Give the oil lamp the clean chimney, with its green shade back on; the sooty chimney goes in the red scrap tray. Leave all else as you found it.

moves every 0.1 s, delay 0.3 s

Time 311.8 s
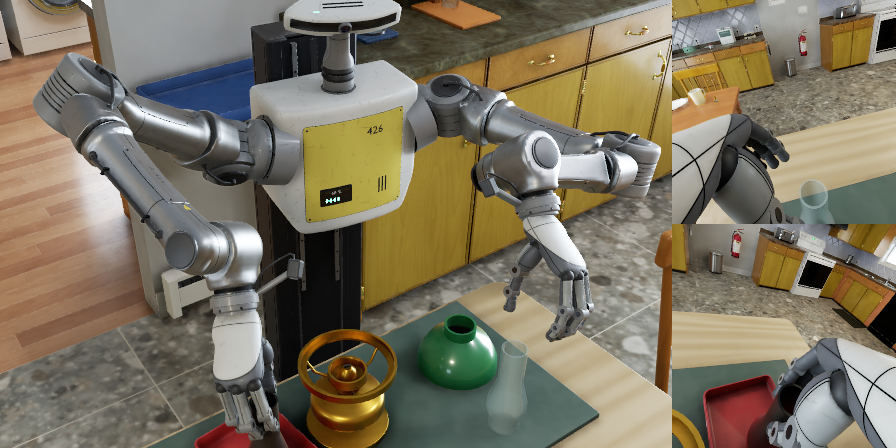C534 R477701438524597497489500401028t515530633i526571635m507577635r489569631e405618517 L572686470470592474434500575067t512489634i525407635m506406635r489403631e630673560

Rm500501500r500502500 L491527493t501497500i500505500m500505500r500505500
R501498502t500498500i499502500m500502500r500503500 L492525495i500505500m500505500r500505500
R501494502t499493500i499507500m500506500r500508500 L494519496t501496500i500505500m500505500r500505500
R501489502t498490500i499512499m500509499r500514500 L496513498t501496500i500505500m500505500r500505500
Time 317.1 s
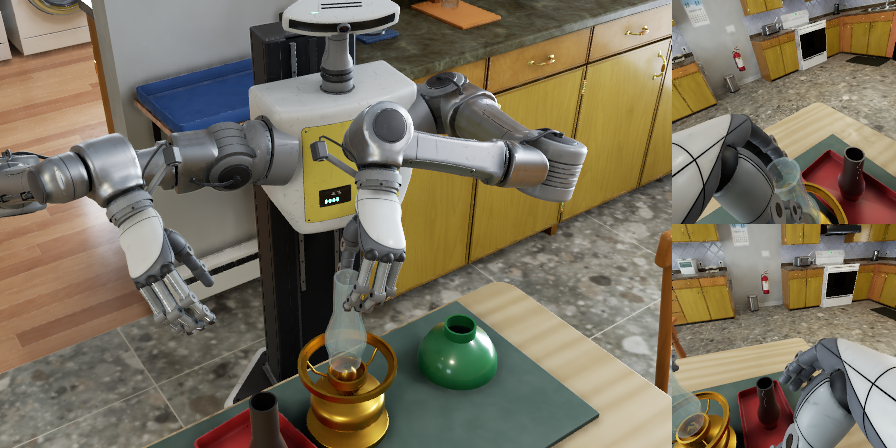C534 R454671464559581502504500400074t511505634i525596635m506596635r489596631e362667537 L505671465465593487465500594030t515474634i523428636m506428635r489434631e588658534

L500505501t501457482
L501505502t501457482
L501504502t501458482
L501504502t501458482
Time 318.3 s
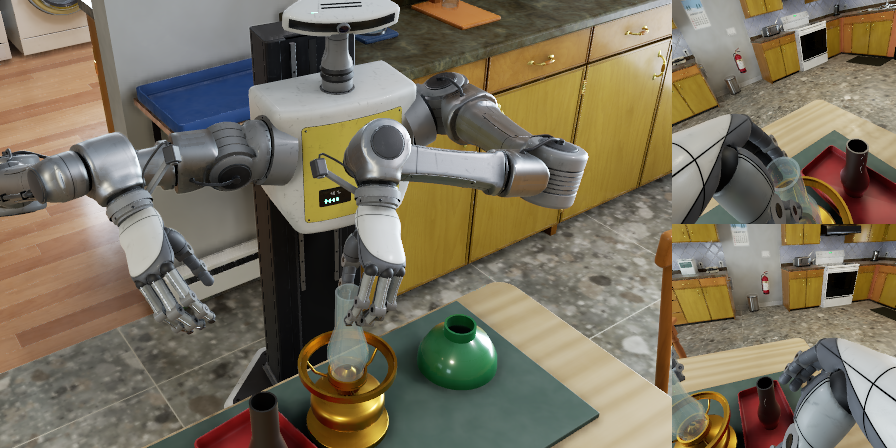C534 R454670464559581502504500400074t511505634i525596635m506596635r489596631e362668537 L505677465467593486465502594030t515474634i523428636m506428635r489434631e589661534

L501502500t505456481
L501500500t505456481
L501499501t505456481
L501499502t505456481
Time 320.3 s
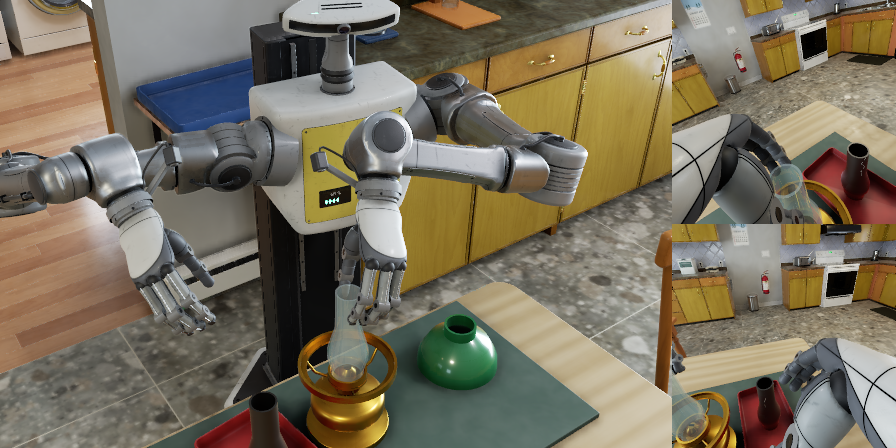C534 R454671464559581502504500400074t511505634i525596635m506596635r489596631e362668537 L505673465467593487465501594051t513483634i524416635m506415635r489420631e589659534

L538488525500502501500t498510500i500489500m500489500r500489500
L544500528500503501500t498510500i500490500m500491500r500490500
L545505529t499506500i500494500m500496500
L544506530501503500500
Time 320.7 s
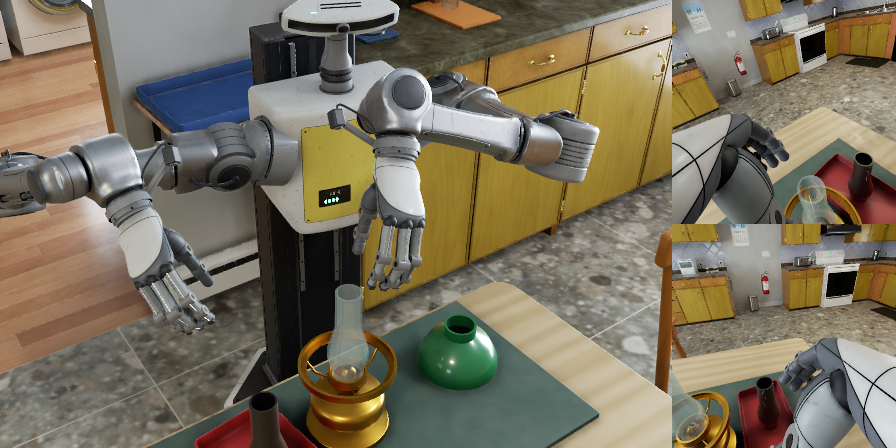C534 R454671464559581502504500400074t511505634i525596635m506596635r489596631e362667537 L513659470467593487467502594074t511494634i525404635m506402635r489404631e593651537

L543506530501504500500
L543507529501503500500
L543510528501503500500e539515532
L542515527501503500500e538517535
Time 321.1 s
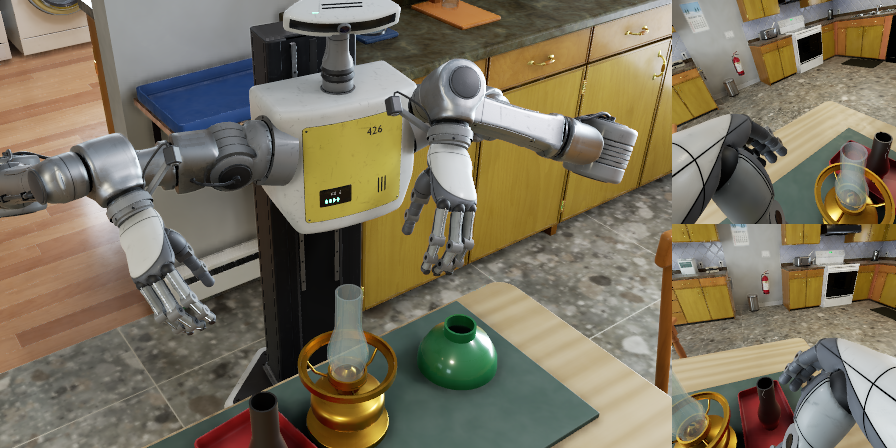C534 R454671464559581502504500400074t511505634i525596635m506596635r489596631e362668537 L532661483465593488471501596089t510501634i525396635m506396635r489396631e612657546

L539523526501504501500
L534532523501504501500
L526539517501504500500
L518543512501503500500
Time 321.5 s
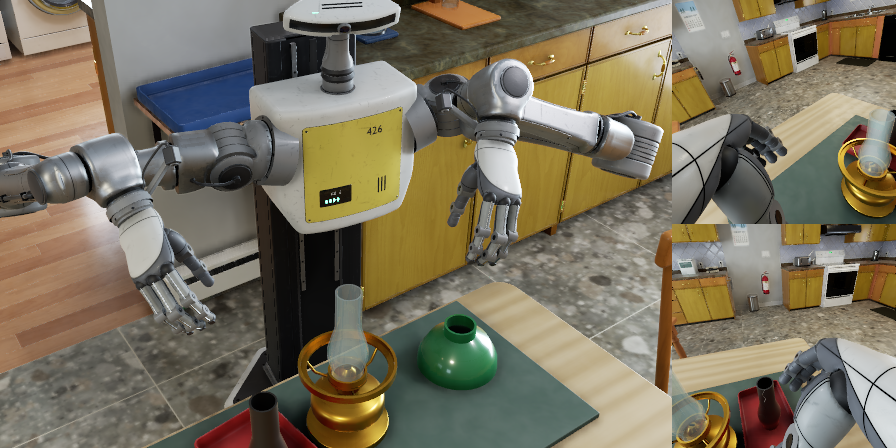C534 R454671464559581502504500400074t511505634i525596635m506596635r489596631e362668537 L550667494464593489475501597089t510501634i525396635m506396635r489396631e629664560

L510543508500503501500
L505537505
L503524502500501500500
L501513501
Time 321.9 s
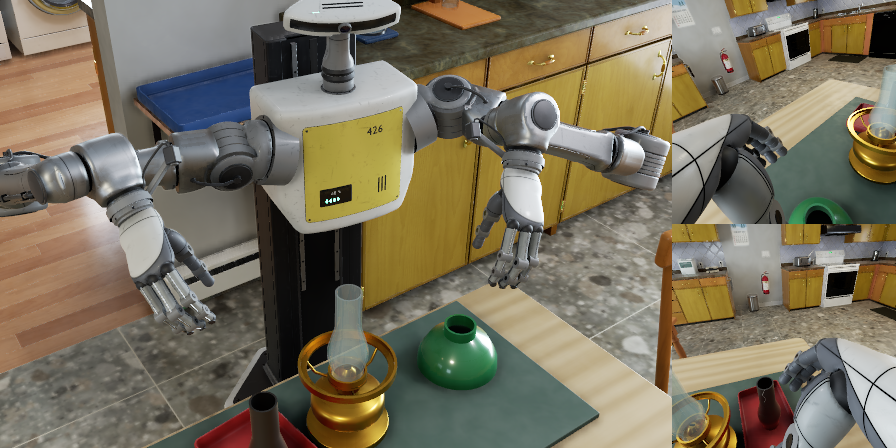C534 R454671464559581502504500400074t511505634i525596635m506596635r489596631e362668537 L560684501463592492480500598089t510501634i525396635m506396635r489396631e640678574

L500506501501501500500
L500501502
L500499502500500500500
hold
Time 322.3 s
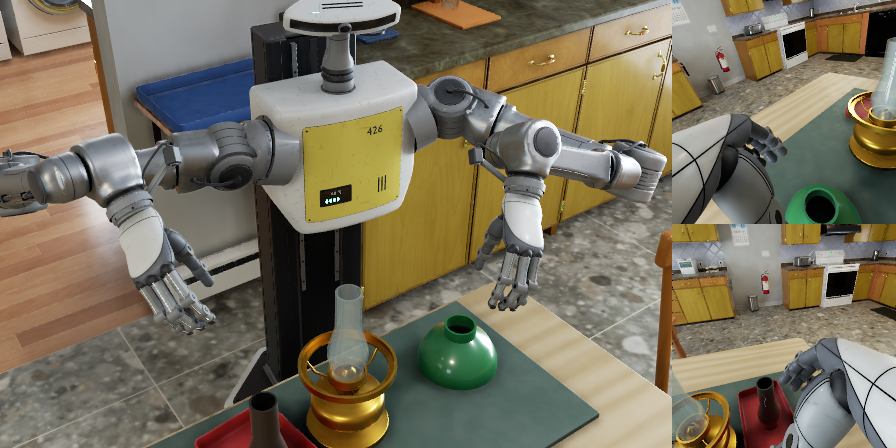C534 R454671464559581502504500400074t511505634i525596635m506596635r489596631e362668537 L561694501462592493482500598089t510501634i525396635m506396635r489396631e641687578

hold
L499503501t500497500i500503500m500503500r500503500
L497507500t501495500i500505500m500505500r500506500
L494515499i500505500m500505500
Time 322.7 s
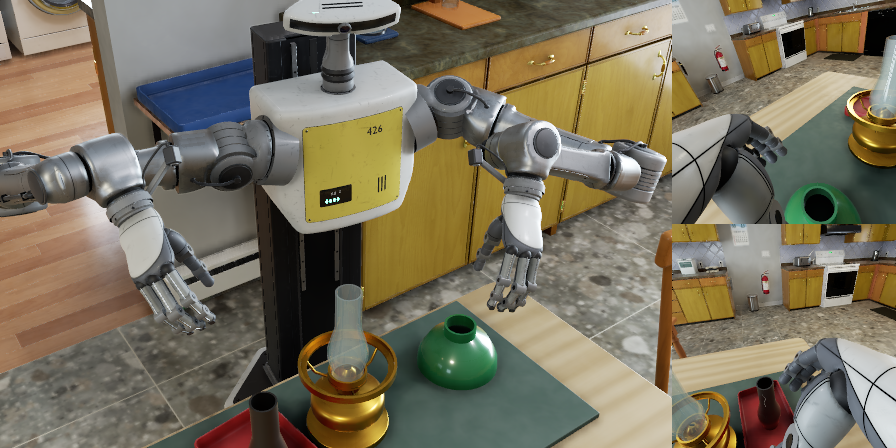C534 R454671464559581502504500400074t511505634i525596635m506596635r489596631e362668537 L561694502462592493482500598089t510501634i525396635m506396635r489396631e641687578

L491522499t501495500i500505500m500505500r500506500
L489528499t501495500i500505500m500505500r500506500
L488529499t501495500i500505500m500505500r500506500
L489526499t501495500i500505500m500505500r500505500
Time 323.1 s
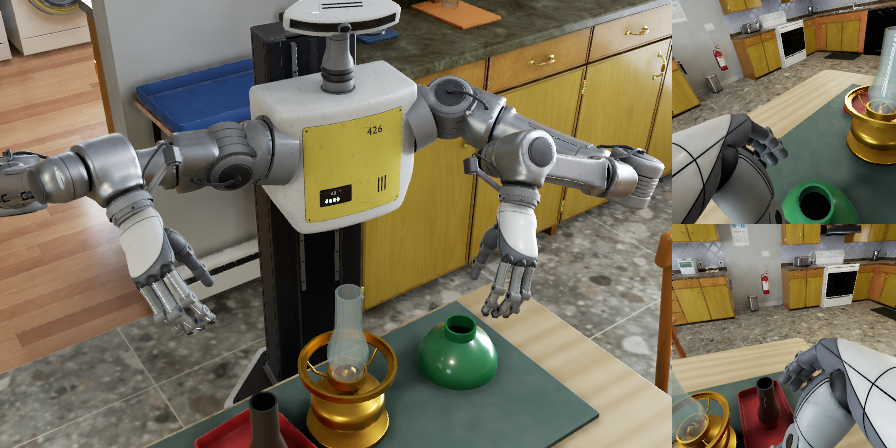C534 R454671464559581502504500400074t511505634i525596635m506596635r489596631e362668537 L559699501462592493482500598079t511496634i525402635m506401635r489401631e640690577

L491521500t501495500i500505500m500505500r500505500
L494515500t501496500i500505500m500505500r500505500
L497509501t501496500i500505500m500505500r500505500
L499505501t501496500i500505500m500505500r500505500
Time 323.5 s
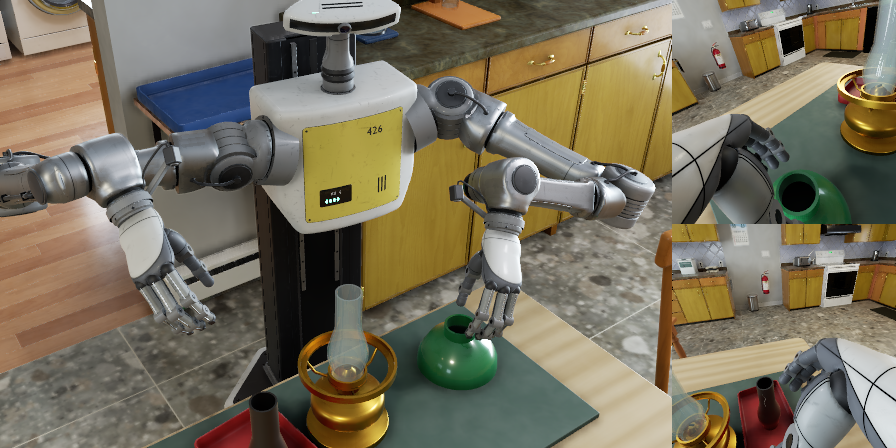C534 R454671464559581502504500400074t511505634i525596635m506596635r489596631e362668537 L554710500462592493482500598068t512491634i525407635m506407635r489408631e637699576

Lt501496500i500505500m500505500r500505500
Lt501496500i500505500m500505500r500505500
Lt501496500i500505500m500505500r500505500
Lt501496500i500505500m500505500r500505500
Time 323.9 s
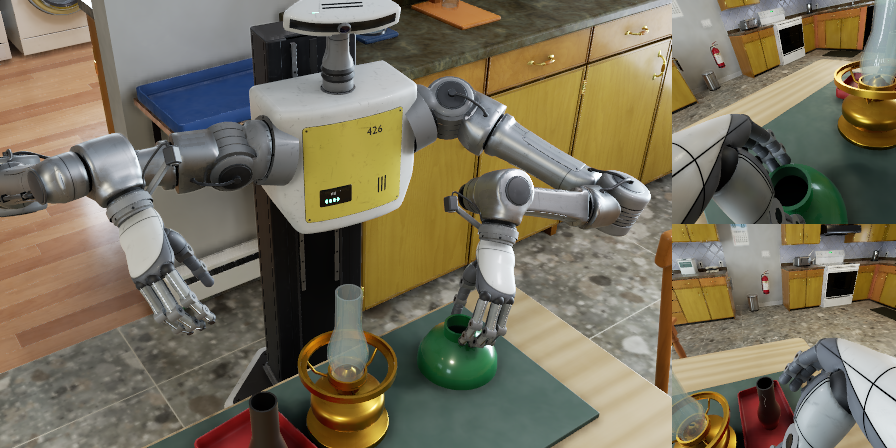C534 R454671464559581502504500400074t511505634i525596635m506596635r489596631e362668537 L552715500462592493482500598055t513485634i525414635m506414635r489415631e636703576

Lt500501500i500501500m501500500r500504500
Lt501483498i499509499m500504499
Lt503465491i499518496m500509497
Lt505454484i498526493m500514496
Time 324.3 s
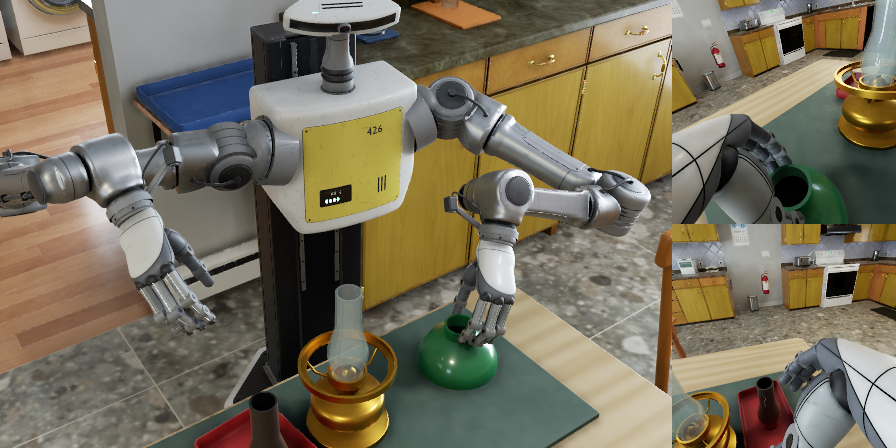C534 R454671464559581502504500400074t511505634i525596635m506596635r489596631e362668537 L552715500462592493482500598049t513483634i525418636m506419636r489421631e636703576

Lt505456485
L500497501t505455483i497529491m500517495r500502500
L500493501t505455483r500503500
L500485502t505455483
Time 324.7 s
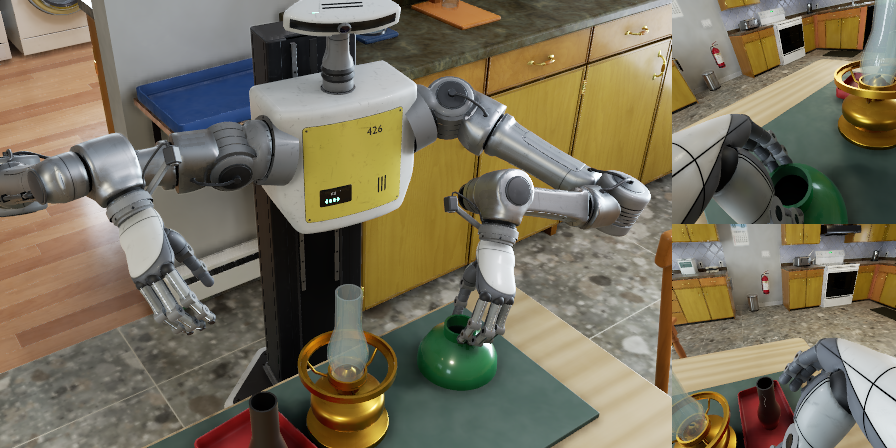C534 R454671464559581502504500400074t511505634i525596635m506596635r489596631e362668537 L552715500462592493482500598045t514479634i525418636m507418635r489423631e636703576

L501472502500499500500t505455483
L501460502t505455483
L501451502500498500500t505455483
L500447501t505455483
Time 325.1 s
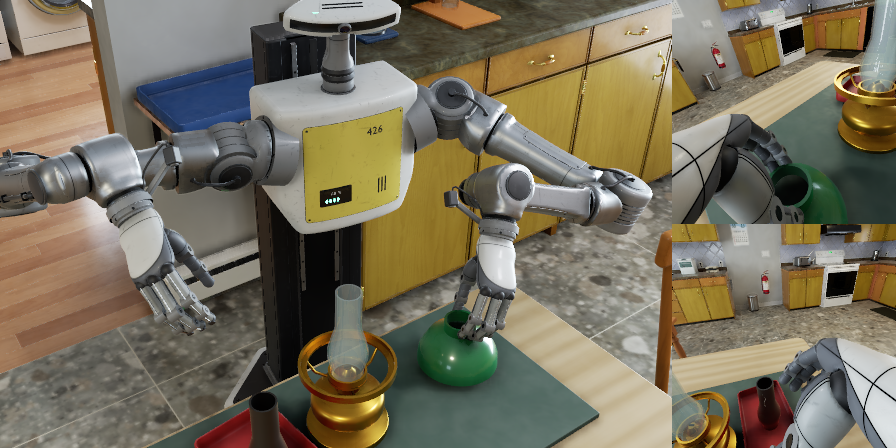C534 R454671464559581502504500400074t511505634i525596635m506596635r489596631e362668537 L552713500462592493482500598045t514479634i525418636m507419635r489425631e636701575

L500445501499498499500t505455483
L500446502500498499500t505455483i498529492
L500446502500498500500t505455483
L500446501500498500500t505455483
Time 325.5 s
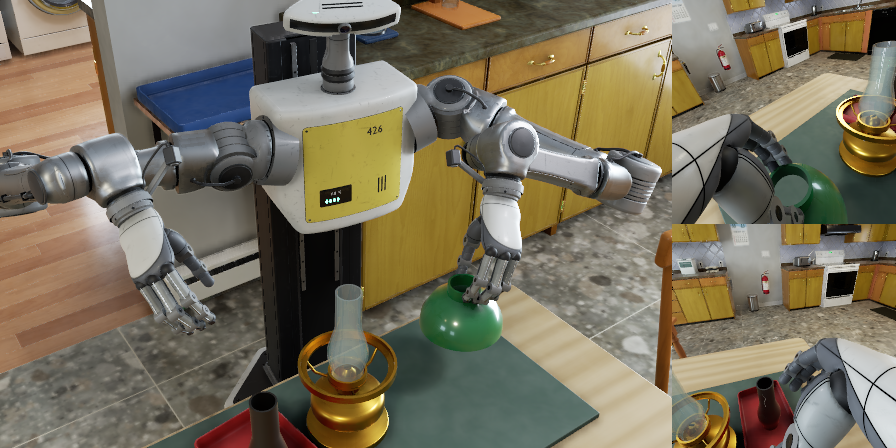C534 R454671464559581502504500400074t511505634i525596635m506596635r489596631e362668537 L552691500463592492479500598045t514479634i525418635m507419635r489426631e636687569

L497446499500498500500t505455483
L493447497499498500500t505455483
L487449492499497499500t505455483
L480453487500497499500t505455483
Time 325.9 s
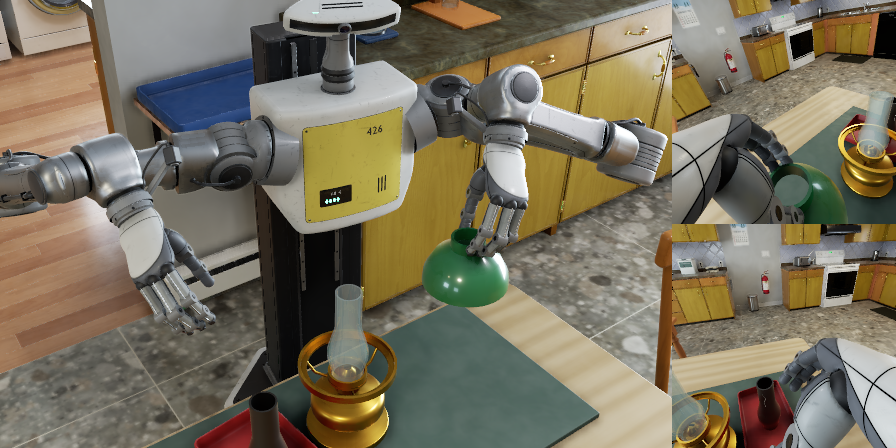C534 R454671464559581502504500400074t511505634i525596635m506596635r489596631e362668537 L552670500463593491477500597045t514479634i526418636m507419635r489426631e634670565

L472462482500497500500t505455483
L466471478499497500500t505455483
L462482474499497500500t505455483
L459491472499498500500t505455483
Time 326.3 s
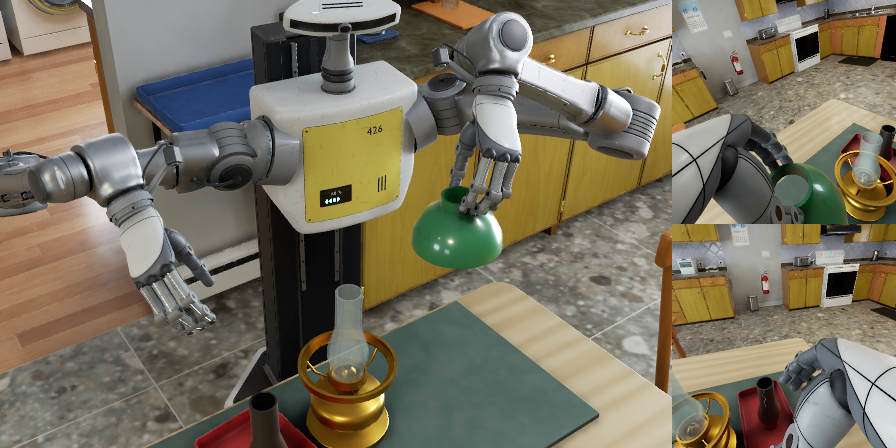C534 R454671464559581502504500400074t511505634i525596635m506596635r489596631e362668537 L545647494465593490472499596045t514479634i526418636m507419635r489426631e625652558

L458496471499498500500t505455483
L458498471499498500500t505455483
L458500472499497500500t505455483
L460504473t506455483
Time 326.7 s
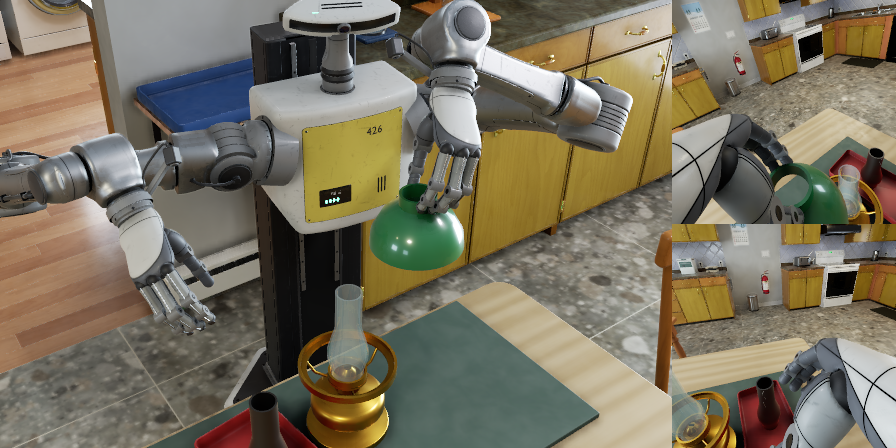C534 R454671464559581502504500400074t511505634i525596635m506596635r489596631e362668537 L528641482466593490469499595045t514479634i526418636m507419635r489426631e608642547

L467514478498498500500t506455483
L477525484t506455483
L489532492t506455483e496518493
L498533499t506455483
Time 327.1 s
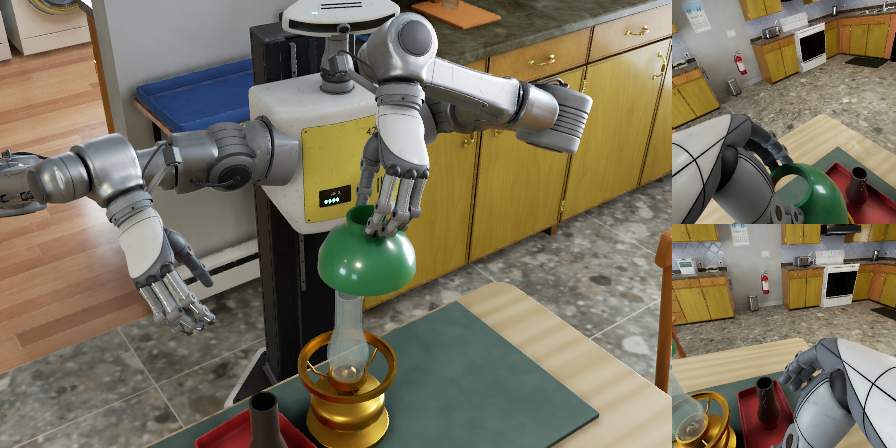C534 R454671464559581502504500400074t511505634i525596635m506596635r489596631e362668537 L510642469466594489466499594045t514479634i526418636m507419635r489426631e588639539

L502525502t506455483
L501516502t506455483
L500506502t506455483
L500501502t506455483
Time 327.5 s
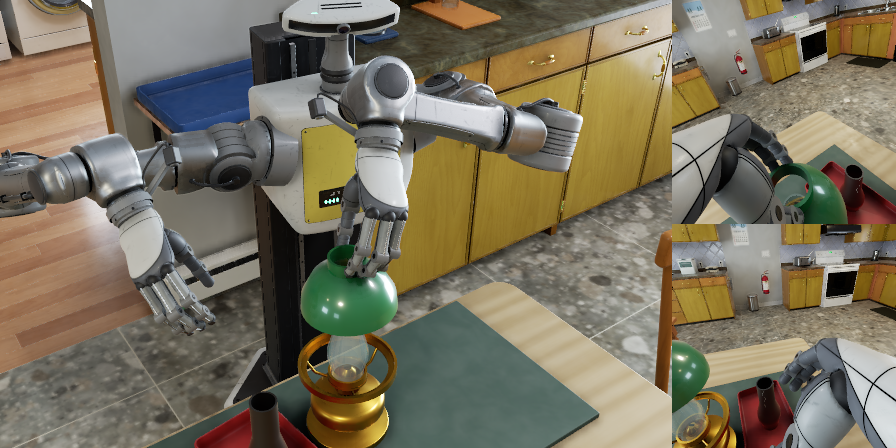C534 R454671464559581503504500400074t511505634i525596635m506596635r489596631e362667537 L505654465467593487465500594045t514479634i526418636m507419635r489426631e585645536

Lt506455483
Lt506455483
Lt506455483
Lt506455483
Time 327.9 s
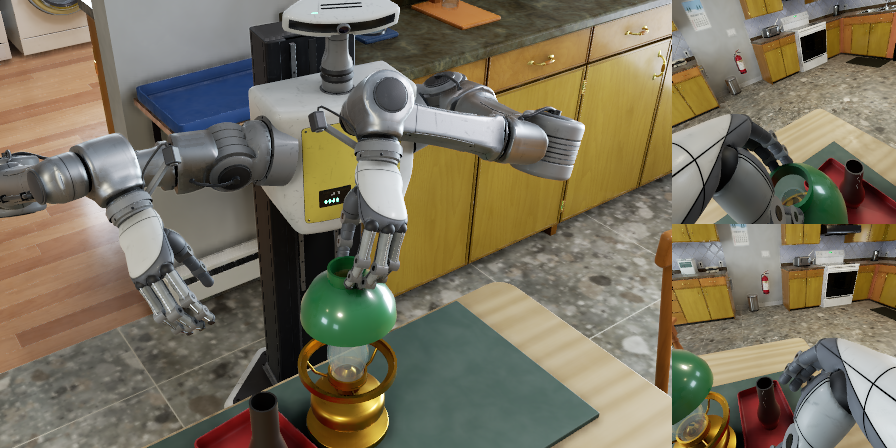C534 R454671464559581502504500400074t511505634i525596635m506596635r489596631e362668537 L505659465467593487465500594045t514479634i526418636m507419635r489426631e586649535

L501500502500500501500t506455483i496529491
L501504502t506455483
L502510502500500502500t507455483
L502517502t507455483
L502521502500500501500t507455483
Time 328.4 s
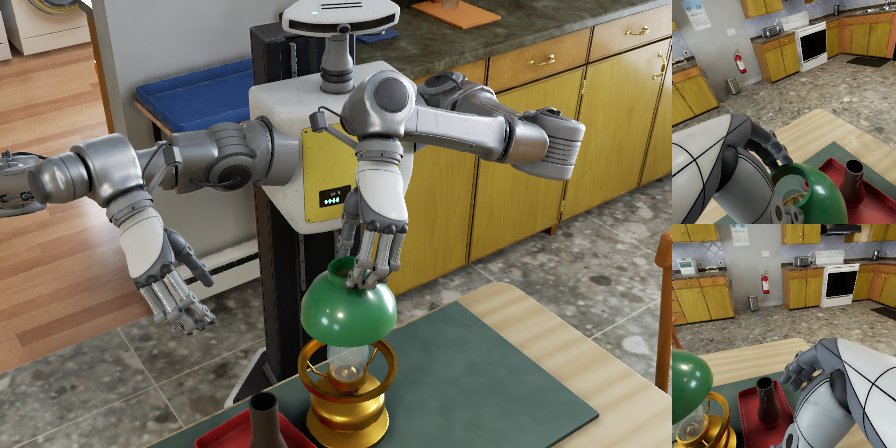C534 R454671464559581502504500400074t511505634i525596635m506596635r489596631e362668537 L505659465466593487465500594045t514479634i526418636m507419635r489426631e586649535

L500523502t507455483
L500525502t507455483
L500526502t507455483
L500522502t507455483
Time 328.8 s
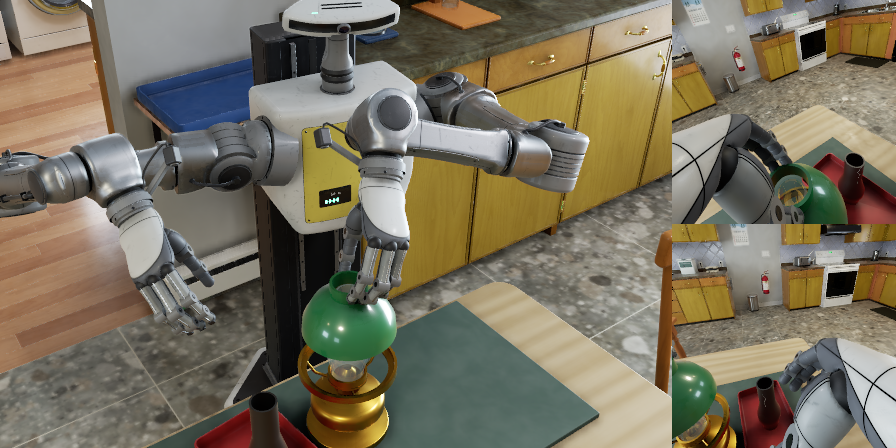C534 R454671464559581502504500400074t511505634i525596635m506596635r489596631e362668537 L506667465464593487465499594045t514479634i525418636m507419635r489426631e589655534

L500515502t507455483e502507500
L500508502t507455483e501503500
L501501502t507455483
Lt507455483
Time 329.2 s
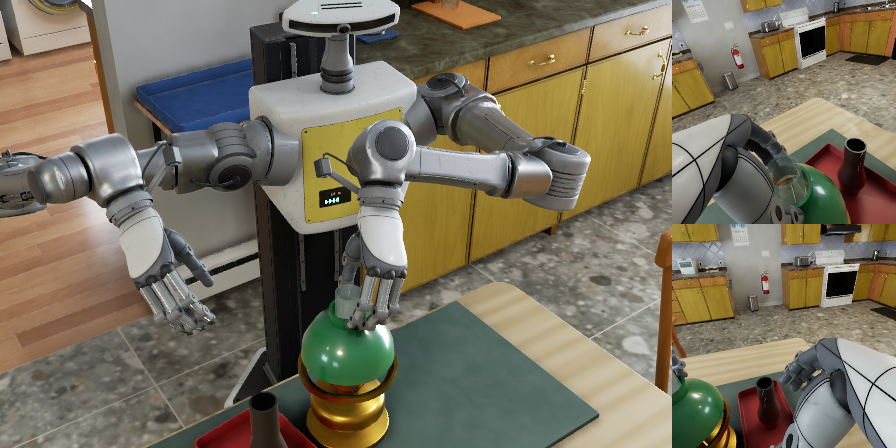C534 R454671464559581502504500400074t511505634i525596635m506596635r489596631e362668537 L505678465464592487465499594045t514479634i525418636m507419635r489426631e590663534

Lt507455483
Lt507455483
L501498502t507455483
L500499502t507455483
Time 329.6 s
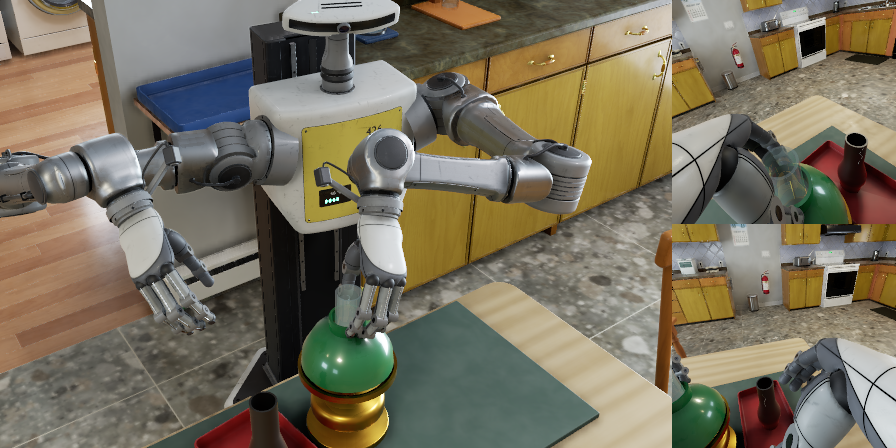C534 R454671464559581502504500400074t511505634i525596635m506596635r489596631e362667537 L505681466464593488465499594045t514479634i525418636m507419635r489426631e591663534

L500501502t507455483
L501503502t507455483
L501504502t507455483
L501505502t507455483
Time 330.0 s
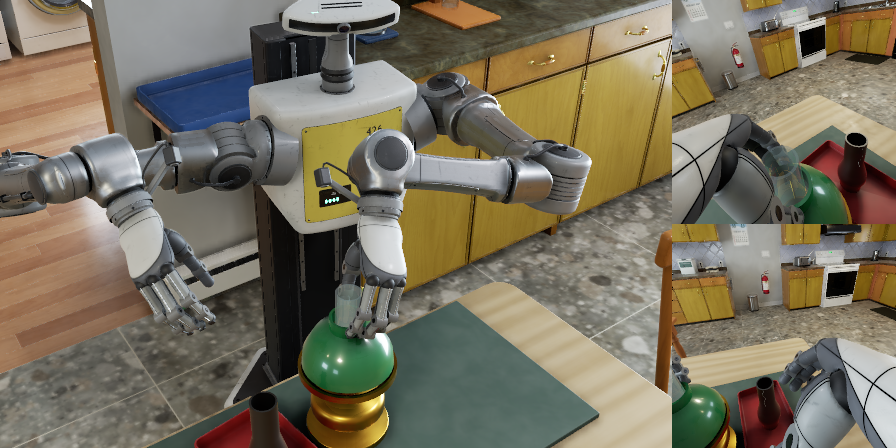C534 R454671464559581502504500400074t511505634i525596635m506596635r489596631e362667537 L505681466464593488465499594045t514479634i525418636m507419635r489426631e591664534

L501503502t507455483
Lt507455483
L500499502t507455483
Lt507455483
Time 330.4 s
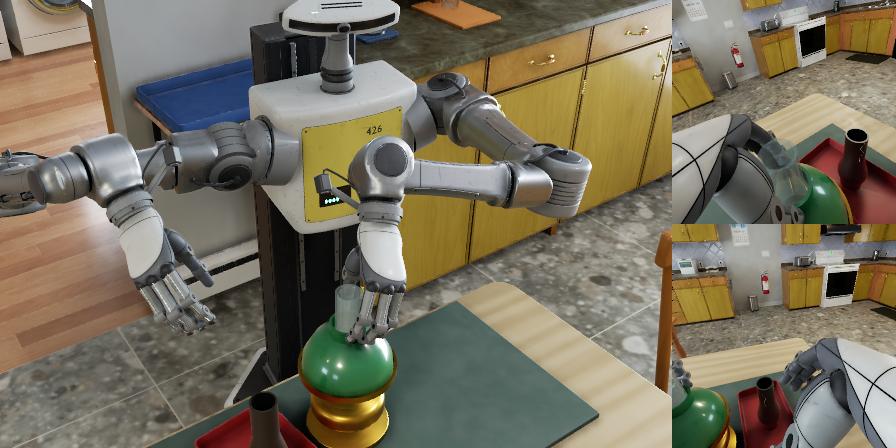C534 R454671464559581502504500400074t511505634i525596635m506596635r489596631e362667537 L505684466464593488465499594045t514479634i525418636m507419635r489426631e591665534

Lt507455483
Lt503476494i499515497m499508498
Lt500499500i500501500m500501500
L500498501t500501500i500499500m500499500r500499500
hold
L501498502t500500499i500499500m500499500r500498500
L501498502r500498500
L501495502t499504500i500496500m500495500r500494500
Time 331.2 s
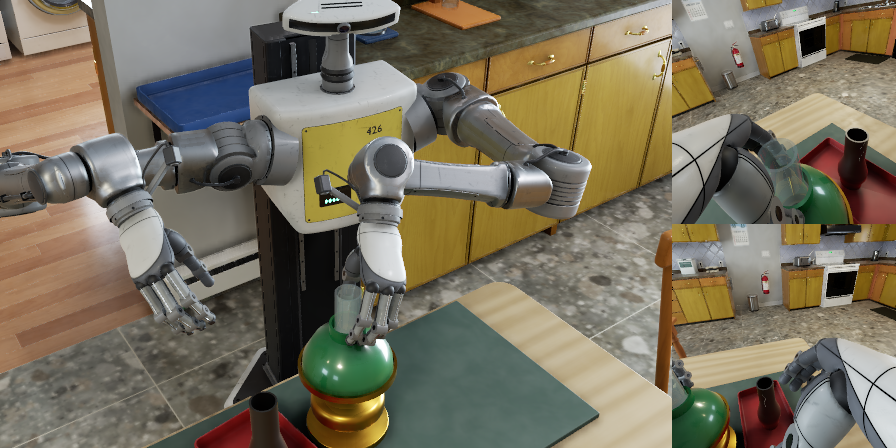C534 R454671464559581502504500400074t511505634i525596635m506596635r489596631e362668537 L505684466464593488465499594049t513482634i525416636m507417636r489425631e591666534

L501489502t499508500i500493500m500492500r500488500
L502479502t498509500i499490500m500490500r500486500
L505468503t499508500i499490500m500490500r500486500
L514461506t499508500i500490500m500490500r500488500
L527462510t499508500i500492499m500492499r500490500
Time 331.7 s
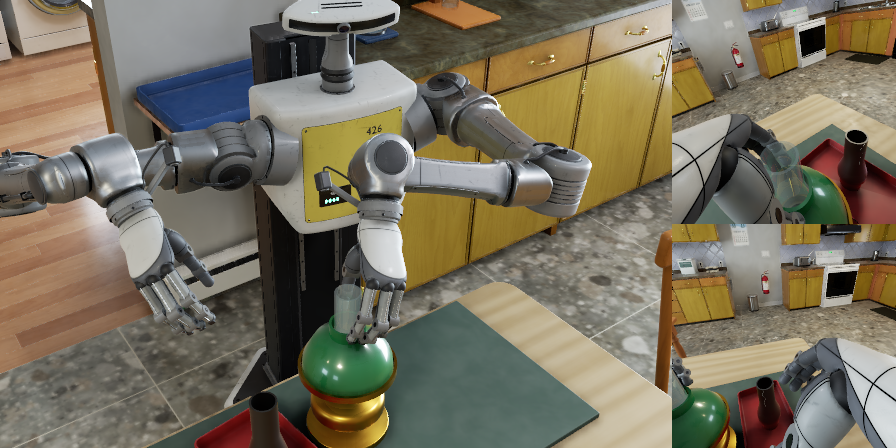C534 R454671464559581502504500400074t511505634i525596635m506596635r489596631e362667537 L505682466464592488465499594058t513486634i525412636m507412636r489418631e591664534

L538467514t499505500e526483514
L545472516i500499500m500499500
L545477516i500502500m500501500
L540481515i500502500
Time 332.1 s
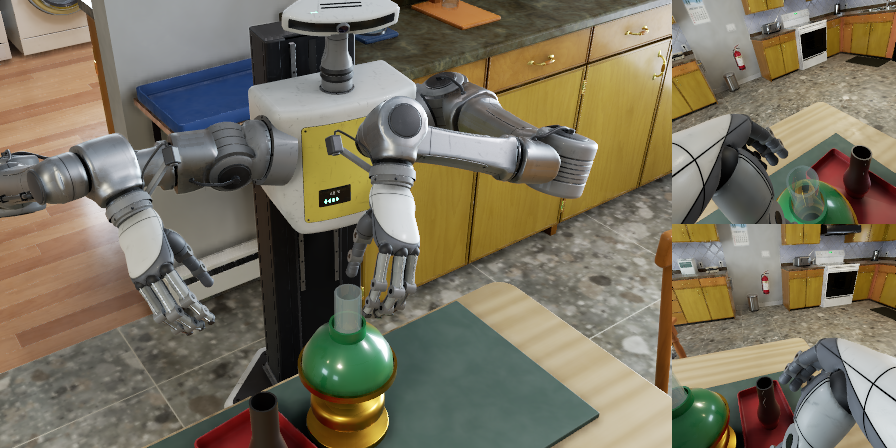C534 R454671464559581502504500400074t511505634i525596635m506596635r489596631e362667537 L511667468464592487465499594081t511496634i525399636m507400636r489401631e594657536

L532485512i500501500
L521490508
L511494505
L504498503
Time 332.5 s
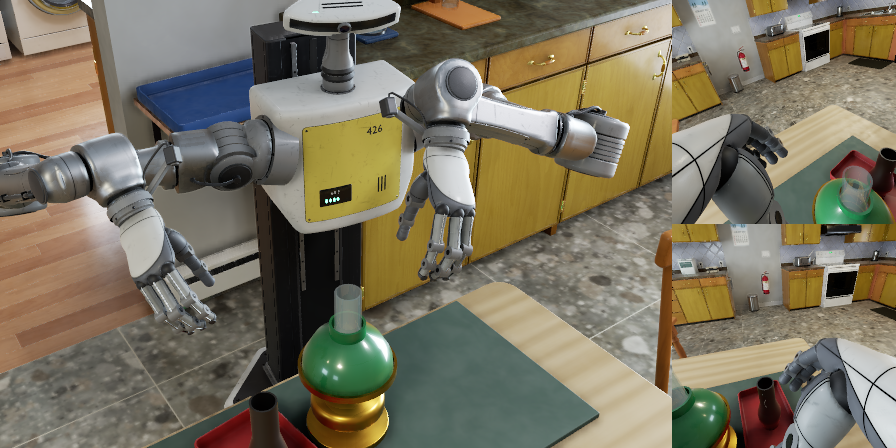C534 R454671464559581502504500400074t511505634i525596635m506596635r489596631e362668537 L530657474464592487465500594083t511499634i525400635m507399635r489399631e608653544

hold
L501499501
hold
hold
